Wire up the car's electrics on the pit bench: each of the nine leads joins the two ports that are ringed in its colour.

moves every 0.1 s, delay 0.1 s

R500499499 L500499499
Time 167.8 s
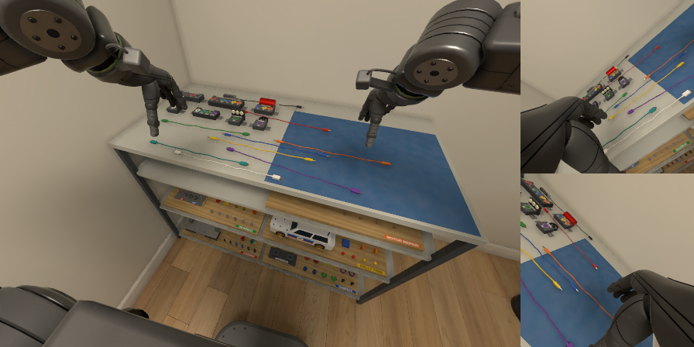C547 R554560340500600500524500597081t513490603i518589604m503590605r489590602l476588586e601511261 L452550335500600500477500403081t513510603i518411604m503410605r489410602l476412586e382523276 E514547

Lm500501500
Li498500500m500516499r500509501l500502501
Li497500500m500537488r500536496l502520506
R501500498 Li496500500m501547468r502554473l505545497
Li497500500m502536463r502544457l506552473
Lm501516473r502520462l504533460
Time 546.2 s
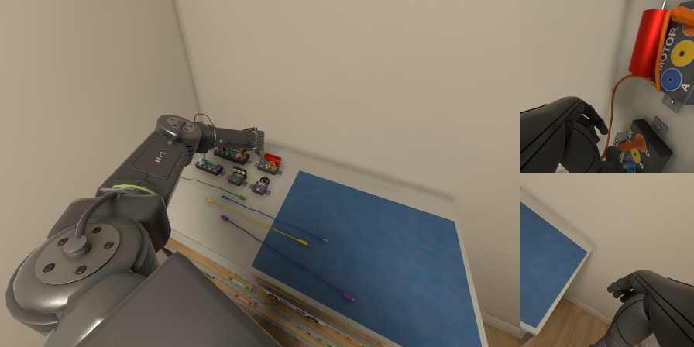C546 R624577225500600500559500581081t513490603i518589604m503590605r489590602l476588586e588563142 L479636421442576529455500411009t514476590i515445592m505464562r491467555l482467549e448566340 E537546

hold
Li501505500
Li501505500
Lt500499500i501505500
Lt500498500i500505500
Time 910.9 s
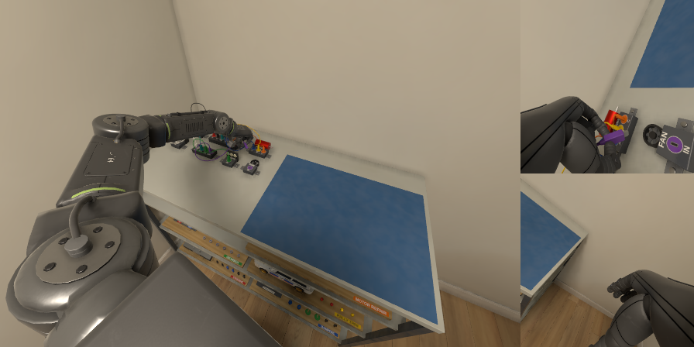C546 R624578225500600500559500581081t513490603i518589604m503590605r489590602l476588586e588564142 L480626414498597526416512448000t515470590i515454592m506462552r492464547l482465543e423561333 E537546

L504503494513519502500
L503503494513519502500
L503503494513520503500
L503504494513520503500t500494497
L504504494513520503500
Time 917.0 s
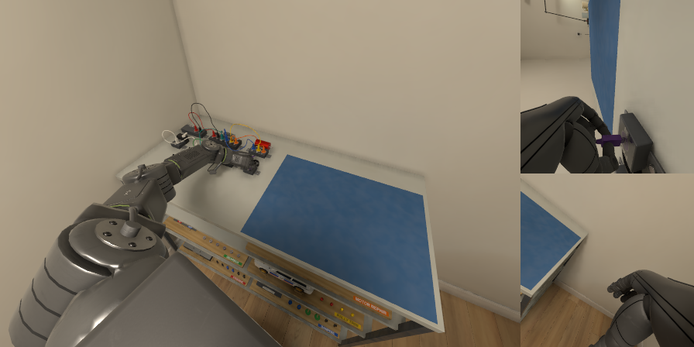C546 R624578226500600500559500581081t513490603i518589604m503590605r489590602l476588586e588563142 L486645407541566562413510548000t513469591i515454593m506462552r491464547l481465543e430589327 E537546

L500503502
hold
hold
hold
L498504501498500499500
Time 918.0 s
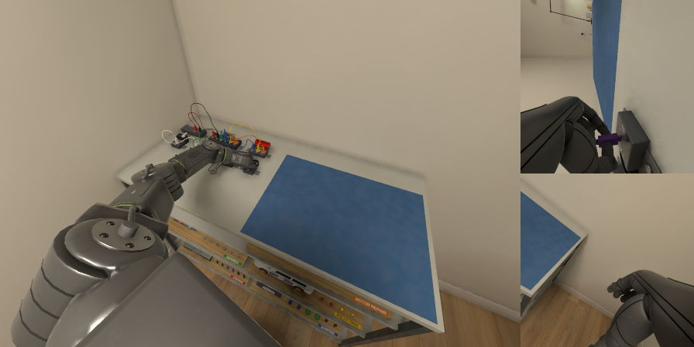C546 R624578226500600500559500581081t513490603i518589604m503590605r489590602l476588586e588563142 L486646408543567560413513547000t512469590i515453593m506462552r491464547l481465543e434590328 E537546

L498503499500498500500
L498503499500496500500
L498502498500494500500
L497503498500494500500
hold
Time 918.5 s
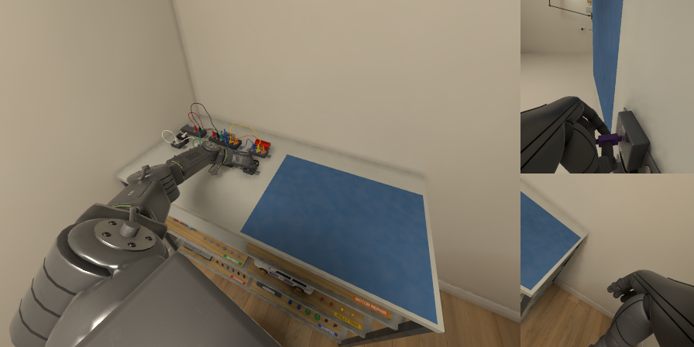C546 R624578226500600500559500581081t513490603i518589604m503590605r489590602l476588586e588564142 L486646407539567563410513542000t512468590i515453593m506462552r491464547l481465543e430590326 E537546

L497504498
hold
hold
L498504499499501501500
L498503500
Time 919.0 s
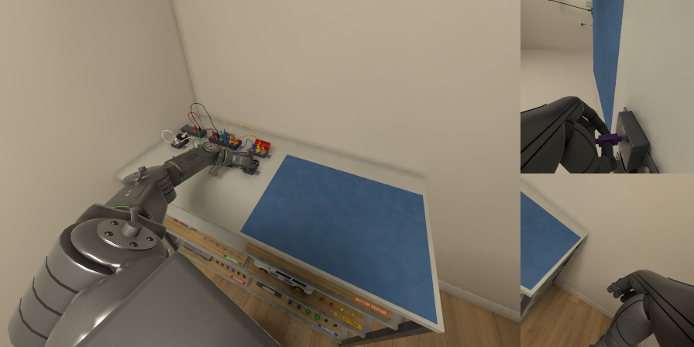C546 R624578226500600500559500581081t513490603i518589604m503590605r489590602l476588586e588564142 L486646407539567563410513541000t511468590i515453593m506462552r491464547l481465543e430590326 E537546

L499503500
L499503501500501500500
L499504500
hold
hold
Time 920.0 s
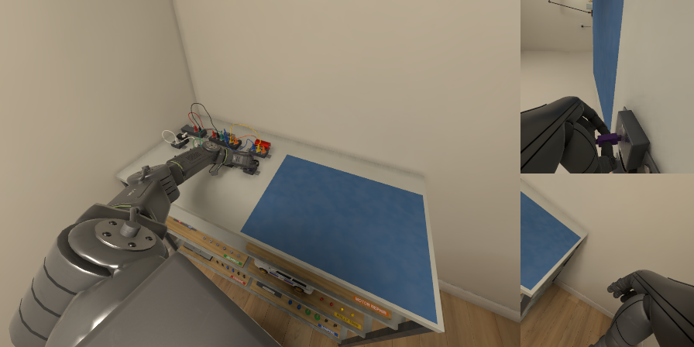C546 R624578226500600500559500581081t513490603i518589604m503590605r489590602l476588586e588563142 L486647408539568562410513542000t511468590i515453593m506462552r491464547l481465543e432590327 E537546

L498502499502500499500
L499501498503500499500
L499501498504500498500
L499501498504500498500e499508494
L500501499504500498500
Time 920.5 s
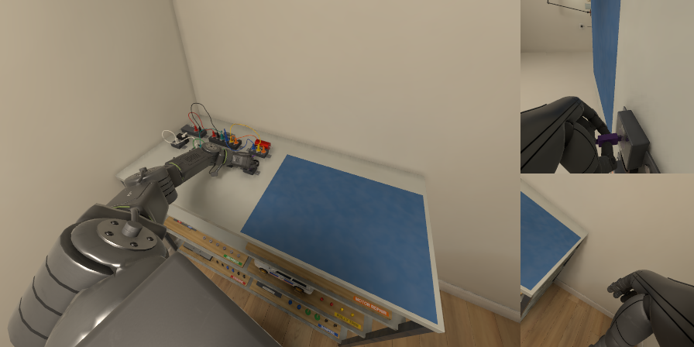C546 R624578226500600500559500581081t513490603i518589604m503590605r489590602l476588586e588563142 L486646407541564565411513543000t512468590i515453593m506462552r491464547l481465543e430591325 E537546

L500501500
hold
L499501501
hold
L498501500
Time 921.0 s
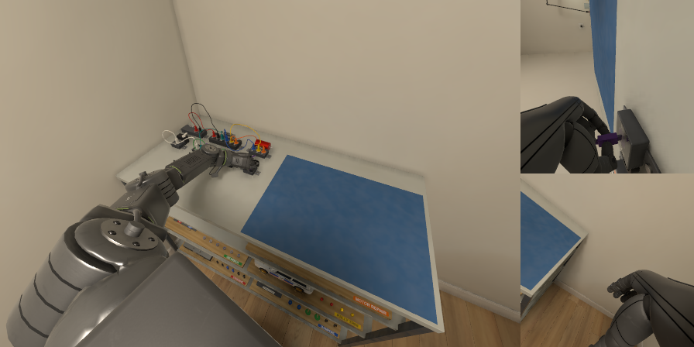C546 R624578226500600500559500581081t513490603i518589604m503590605r489590602l476588586e588564142 L486647408541563566411513543000t512468590i515453593m506462552r491464547l481465543e431593325 E537546

L498502499
L498502498
L499502498
hold
hold
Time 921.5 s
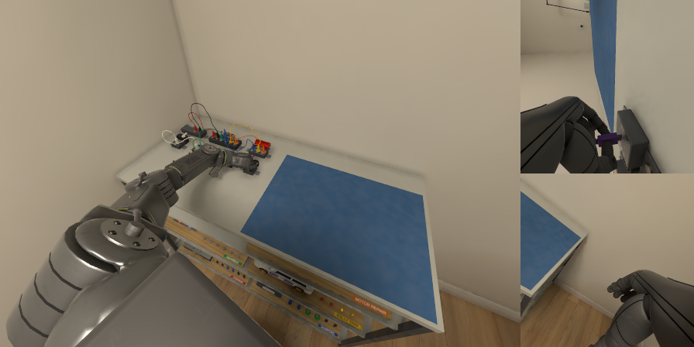C546 R624578226500600500559500581081t513490603i518589604m503590605r489590602l476588586e588564142 L486647408541562566411513543000t512468590i515453593m506462552r491464547l481465543e430593324 E537546

L499501499
L499500500500499500500
L500500500
L500500500500498500500
L500500501
L500501501
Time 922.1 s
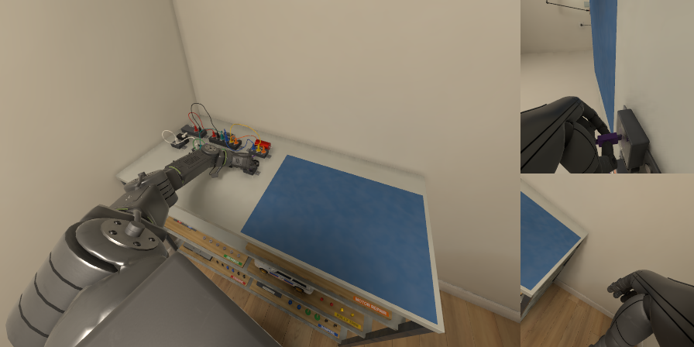C546 R624578226500600500559500581081t513490603i518589604m503590605r489590602l476588586e588564142 L486647408540563567410513542000t512468590i515453593m506462552r491464547l481465543e430593324 E537546

hold
hold
hold
L499501499
L499501498
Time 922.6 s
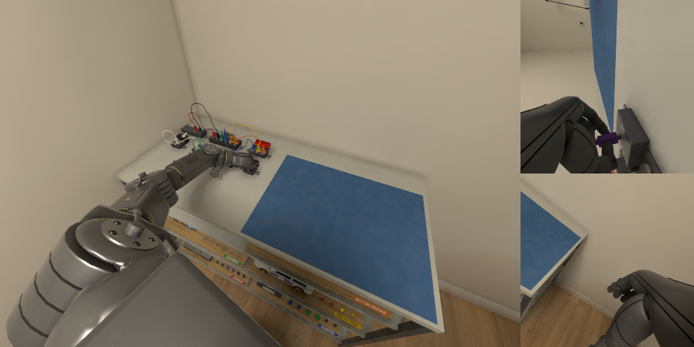C546 R624578226500600500559500581081t513490603i518589604m503590605r489590602l476588586e588563142 L486647408540563567410513541000t512468590i515453593m506462552r491464547l481465543e430593324 E537546

L498501497
L498501496
L498500497
L499499498
L499498499
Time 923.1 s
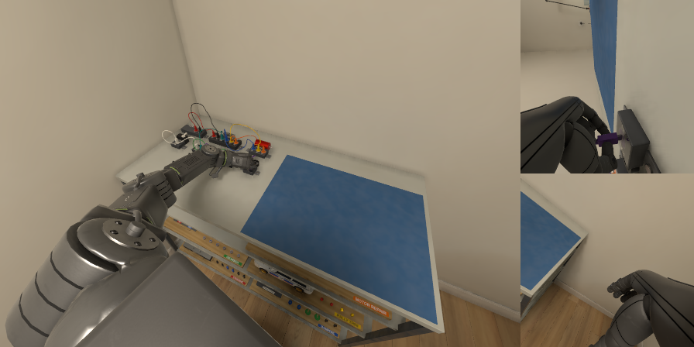C546 R624578226500600500559500581081t513490603i518589604m503590605r489590602l476588586e588564142 L486646407540563567410513541000t512468590i515453593m506462552r491464547l481465543e429593324 E537546

L499498500
Lt506478485i506523480
L500498500t505482489i505520485r500500499
Lt504487493i503516489m500500499r500499499l500500499
Lt504488494i503514491
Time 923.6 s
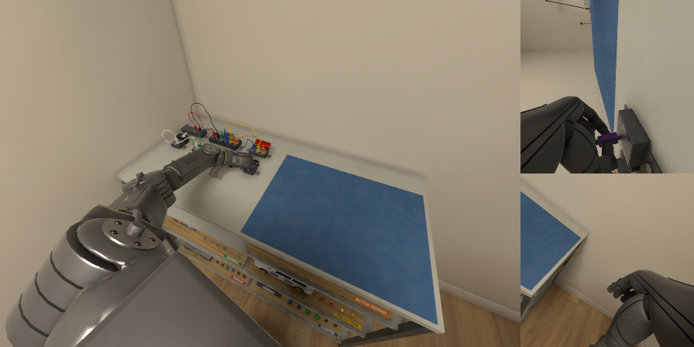C546 R624578226500600500559500581081t513490603i518589604m503590605r489590602l476588586e588564142 L486646407540563567410513541000t512469590i515454593m506462552r491464547l481465542e429593324 E537546

Ll501500500
Lm500500501
L500499499502500499500
L501499499505498498500
L501499499506497497500
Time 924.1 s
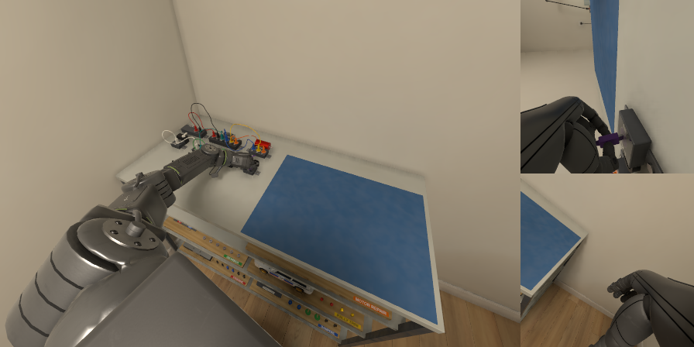C546 R624578226500600500559500581081t513490603i518589604m503590605r489590602l476588586e588564142 L486646407540561569410513541000t513469591i516454593m506462553r491463546l482465542e429593323 E537546

Le499509493
L499500499
L499501499
L500502500
L500503499
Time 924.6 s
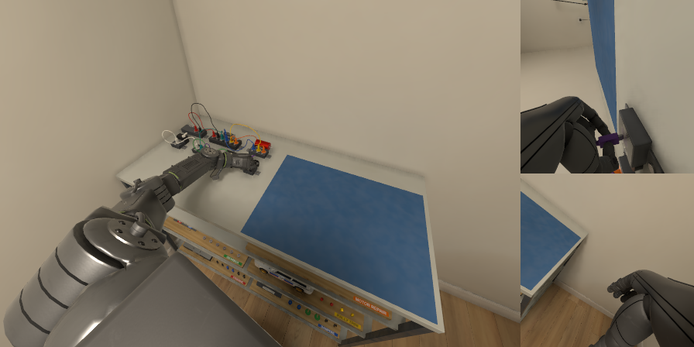C546 R624578226500600500559500581081t513490603i518589604m503590605r489590602l476588586e588564142 L486646408540558572409513540000t513469591i516454593m506462553r491463546l482465542e428596321 E537546

Lt503486492i503514490r500501500
L499502499t504483490i504516488
Lt505481488i504518486
Lt506479486i505520484
Lt506478484i506522481
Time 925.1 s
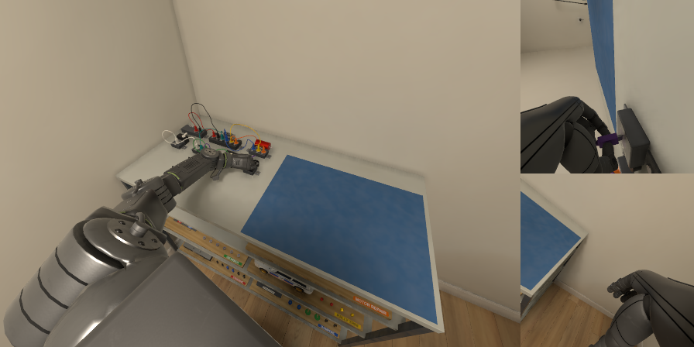C546 R624578226500600500559500581081t513490603i518589604m503590605r489590602l476588586e588564142 L486646408540558572409513540000t512469590i515454593m506462553r491464547l482465542e429596322 E537546

Lt506476482i506523479
Lt507473478i507526475
Lt508471474i508528470
L499500499i508528469
L499500499t509471474
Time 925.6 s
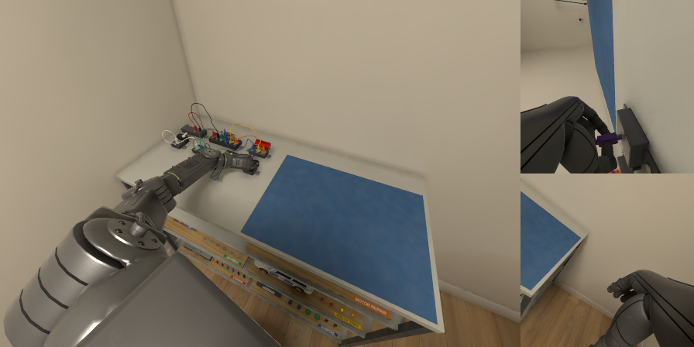C546 R624578226500600500559500581081t513490603i518589604m503590605r489590602l476588586e588564142 L486647408539558572409513540000t512467590i515453593m506462553r491464547l482465542e429596321 E537546

L499500499i509529468
hold
L500501498
L500502498
L499502498
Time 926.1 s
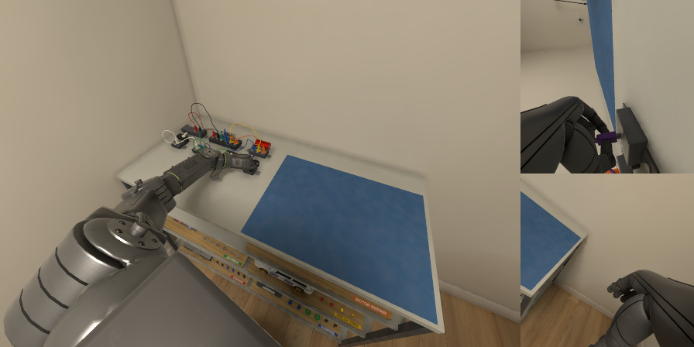C546 R624578226500600500559500581081t513490603i518589604m503590605r489590602l476588586e588564142 L486647408540558572409513540000t511466590i515451593m506462553r491464547l482465542e429596321 E537546

L500503498
L500504498
hold
L499504498
L498504498
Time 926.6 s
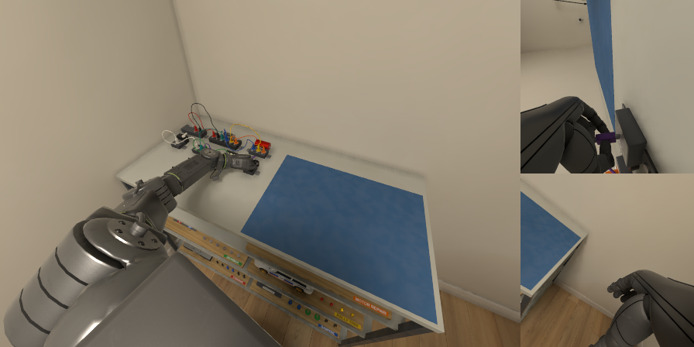C546 R624578226500600500559500581081t513490603i518589604m503590605r489590602l476588586e588564142 L486647408540557572409513540000t510465589i515451593m506462553r491464547l482465542e429596322 E537546

L499505498
hold
hold
L498503498
hold
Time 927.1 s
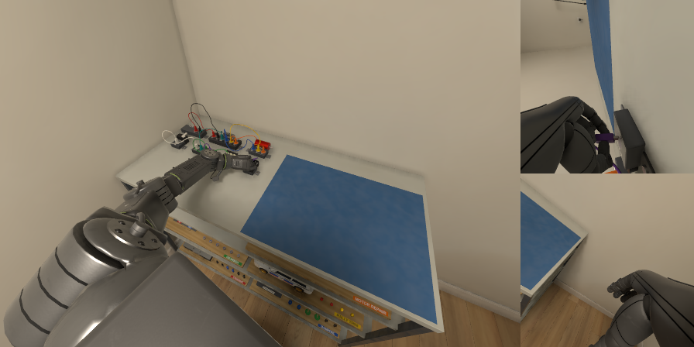C546 R624578226500600500559500581081t513490603i518589604m503590605r489590602l476588586e588564142 L486648408539557572409513540000t509464589i515451592m506462553r491464547l482465542e429597321 E537546

hold
L498501498t511476478i508531472
L498500498t510479482i507529476
L499499499t509482486i506526481
L499498500t508485489i505523485
L499497500497500501500t508486490i504521486
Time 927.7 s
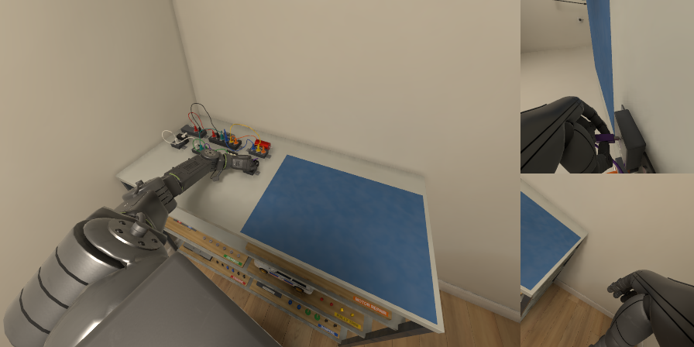C546 R624578226500600500559500581081t513490603i518589604m503590605r489590602l476588586e588564142 L486647407540558572409513540000t509465590i515452593m506462553r491464547l482465542e429596321 E537546

L499496501495500503500t508486491i504519488
L499495501492500504500t507487491i503517488
L500495502491500505500t506490494i502513492
L500496501490501505500t505494496i501509495
L500497501490500505500t505493497
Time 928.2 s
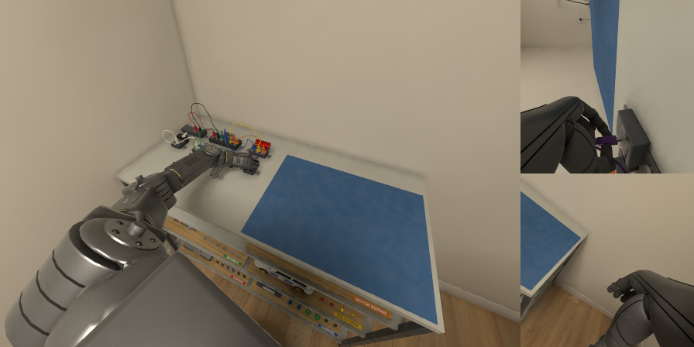C546 R624578226500600500559500581081t513490603i518589604m503590605r489590602l476588586e588564142 L486646408537566566409512538000t510469591i516455593m506462553r491464547l482465542e430593324 E537546

L500497500493500503500i501508496
hold
L499499499
hold
hold
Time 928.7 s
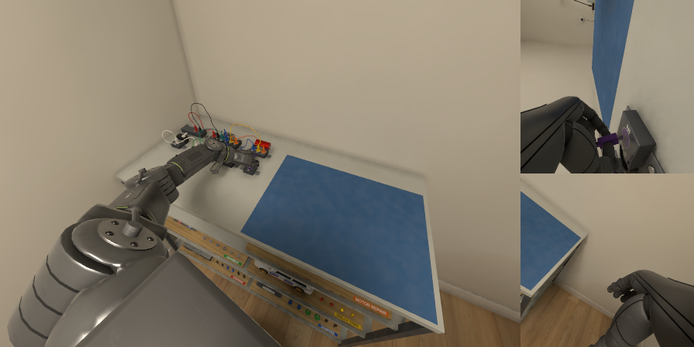C546 R624578226500600500559500581081t513490603i518589604m503590605r489590602l476588586e588564142 L486646408534572560408512538000t513469591i515454593m506462553r491464547l482465542e431591326 E537546

Lt502493497i502508495
L500500500t502492496i502509494
hold
L500500501t501492496
L500501500i500509495
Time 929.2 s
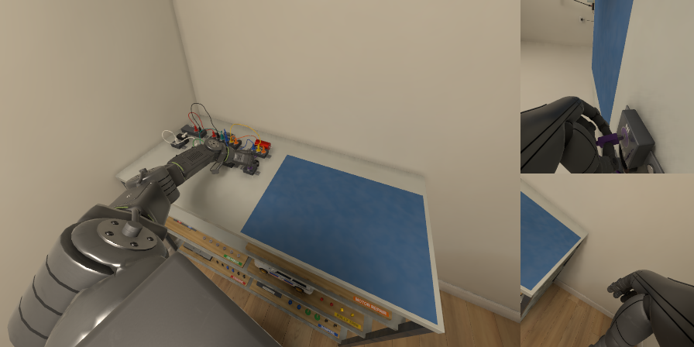C546 R624578226500600500559500581081t513490603i518589604m503590605r489590602l476588586e588564142 L486646408534572560408512538000t512469591i517454593m506462553r491464547l482465542e431591326 E537546

L500501500
L500502499
hold
L500502499
hold
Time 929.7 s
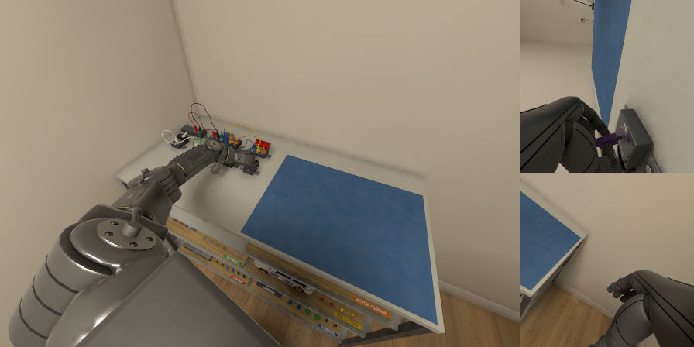C546 R624578226500600500559500581081t513490603i518589604m503590605r489590602l476588586e588564142 L487647408534572560408512538000t512469591i515454593m506462553r491464547l482465542e432592326 E537546

hold
hold
Lt502491496i502510493
Lt502489494i503513491
Lt503487493i503515490
